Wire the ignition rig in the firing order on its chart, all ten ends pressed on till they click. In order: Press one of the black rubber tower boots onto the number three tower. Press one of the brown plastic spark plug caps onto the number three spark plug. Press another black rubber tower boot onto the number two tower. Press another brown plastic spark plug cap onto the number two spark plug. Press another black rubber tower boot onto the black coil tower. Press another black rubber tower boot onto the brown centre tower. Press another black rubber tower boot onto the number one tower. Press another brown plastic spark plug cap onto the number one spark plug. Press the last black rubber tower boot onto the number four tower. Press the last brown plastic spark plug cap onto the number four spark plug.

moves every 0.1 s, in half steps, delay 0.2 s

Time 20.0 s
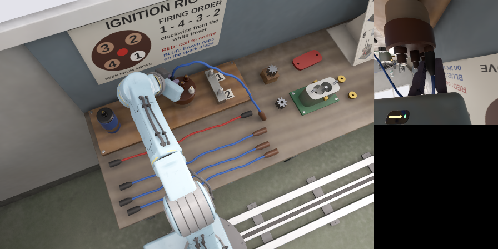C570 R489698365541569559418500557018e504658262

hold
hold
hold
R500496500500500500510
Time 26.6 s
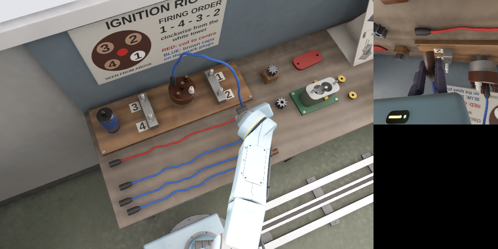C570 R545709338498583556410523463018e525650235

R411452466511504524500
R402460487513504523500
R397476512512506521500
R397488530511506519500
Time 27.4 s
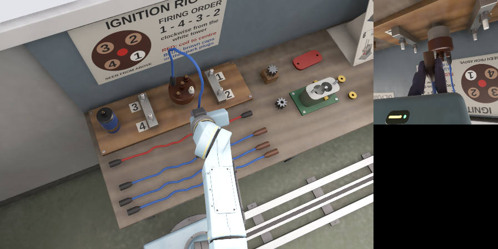C570 R505695335481570569404501472018e524650218

R410510557
R406510554
R404508551
R404508544
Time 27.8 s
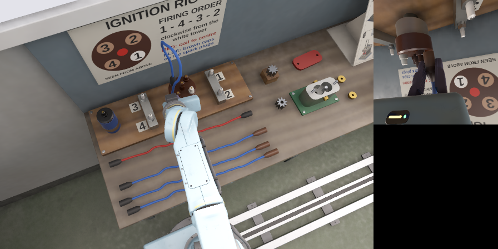C570 R485697347479569570404499472018e520650233

R414514534
R428520525
R456526521
R480526514
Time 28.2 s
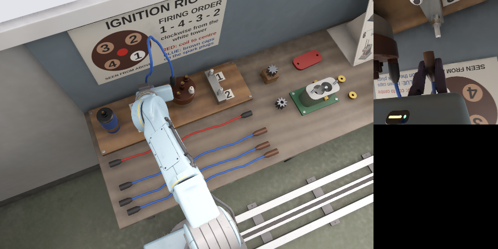C570 R466700356479569570404499472018e515652248

R496516508
hold
hold
hold
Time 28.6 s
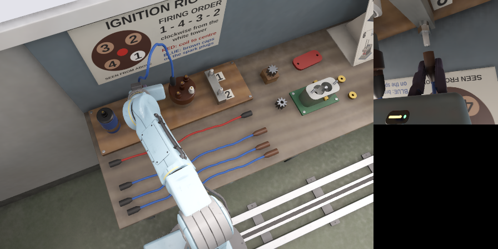C570 R461704359479568570404499472018e512654253

hold
hold
hold
hold
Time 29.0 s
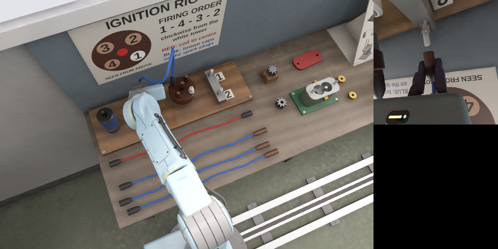C570 R462704359479568570404499472018e512654253

hold
R499502498499500498500
R499506498
R499508498
R499510498
R499512498
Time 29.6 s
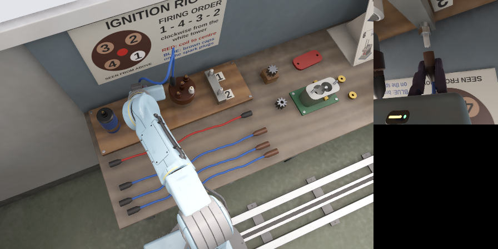C570 R461705358480569570404500472018e512654253

R500516500
R500520500
R500524500
R500526500
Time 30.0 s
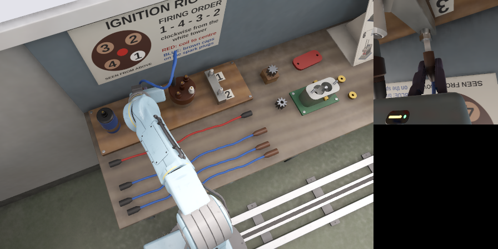C570 R461708358480569570404500472018e511654254

R500532500499500498500
R499536503
R499536503
R499542503
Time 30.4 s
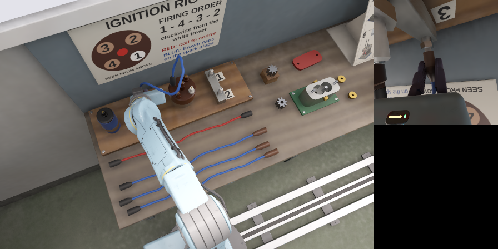C570 R461711358479567571404500472018e511654254

R499548506
R499548506
R499544506
R499522503
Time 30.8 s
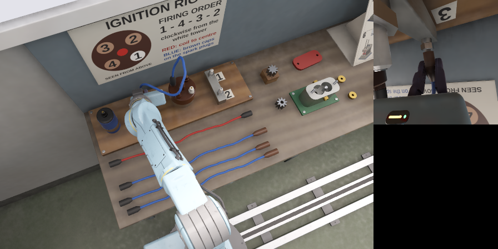C570 R461712358479566572404501472018e510654254

R499510503
R500502500
R500496500
R500494500
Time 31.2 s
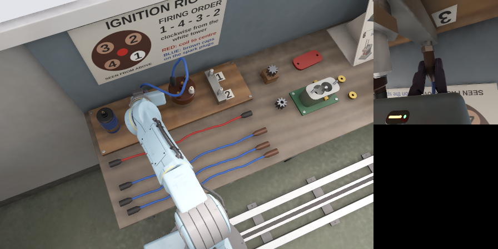C570 R461713358480568571404500472018e510654254

hold
hold
R500496500500500500510
R500498500500500500505
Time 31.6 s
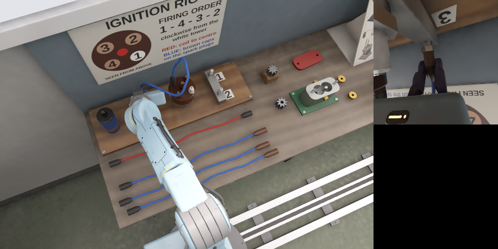C570 R461713358480569570404500472018e511654254

hold
hold
hold
hold
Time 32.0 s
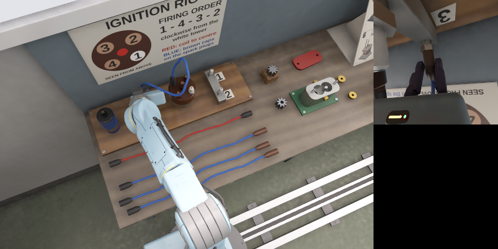C570 R461712358480568570404500472023e511654254

R503488486
R506474469
R509462453492506503500
R510462447484512509500
R508474451476516511500
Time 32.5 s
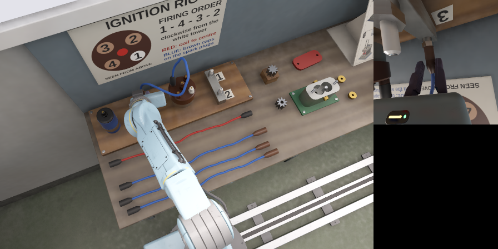C570 R462709354480569570404499473023e512653251

R505490458473518514500
R503502462473520514500
R500506461473520514500
R497510463470520513500
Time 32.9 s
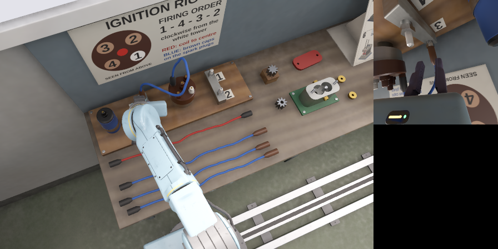C570 R464704343482579559402487487023e514652244

R498512465470520513500
R497512463470520513500
R498512462471520515500
R497514463473520514500
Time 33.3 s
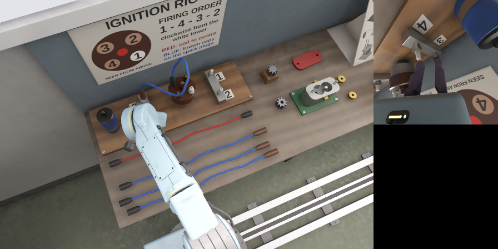C570 R464706335481588544403477506023e515651243

R497516463473520514500
R495516465471520515500
R496514466470520513500
R496514466470518513500
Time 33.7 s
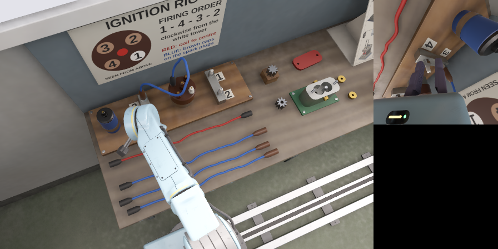C570 R463709327477593528408470526023e515651243

R495514465473518514504
R495514465473520514500
R493514466471520515507
R495514467471520515500
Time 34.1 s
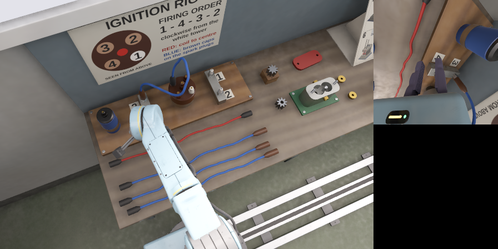C570 R462712319471595512417468546026e515651243

R495514465471520515500
R495514465472520512500
R493512466470520513500
R493512466471520515500
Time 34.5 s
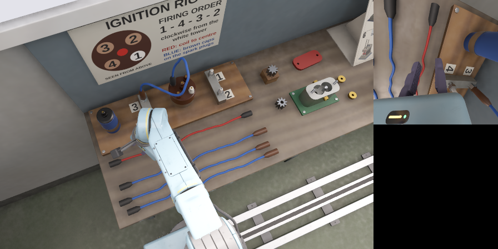C570 R461715312461592497429472564030e516651242

R496512466473520514500
R495512465473520514500
R493510466471518515500
R493510466471518515500
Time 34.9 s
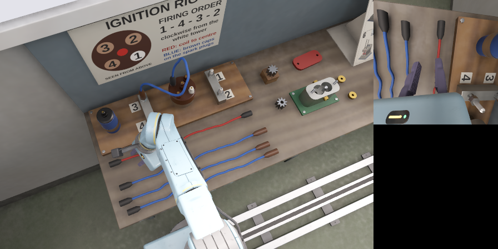C570 R460718304451586485442481579030e517651241

R495512467473520514500
R494514463475518513500
R494514463478516510500
R495514465486510507500
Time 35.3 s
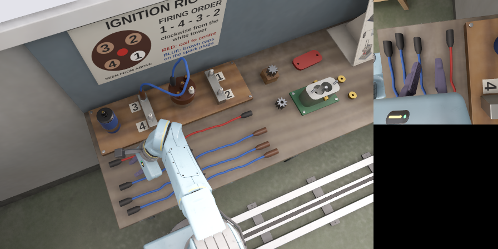C570 R458720297439576476456493590030e518651240

R499512470492504503500
R499508484497502502500
hold
R500500500
